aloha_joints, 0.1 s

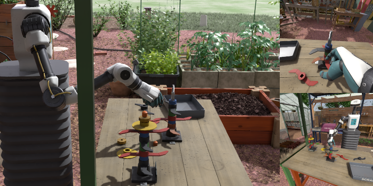R joints 11 30 108 30 -70 49, 528 -334 157, 24 44 -87, 88 -48 0, 30, tips 15 16 124, 15 78 125, 6 43 74, -10 41 66, -22 39 60. Torso joints 448. Base. Camera 190 -2082 788, 15 94 -31, 99 -15 1
[0.188, 0.530, 1.883, 0.518, -1.220, 0.846, 0.31, 0.015, 0.016, 0.124, 0.015, 0.078, 0.125, 0.006, 0.043, 0.074, -0.010, 0.041, 0.066, -0.022, 0.039, 0.060, 0.448, 0.000, 0.000, 0.000]

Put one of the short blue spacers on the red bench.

[0.302, 0.578, 1.811, 0.518, -1.272, 0.909, 0.31, 0.015, 0.015, 0.124, 0.015, 0.077, 0.125, 0.006, 0.043, 0.073, -0.010, 0.041, 0.066, -0.021, 0.039, 0.060, 0.448, 0.000, 0.000, 0.000]
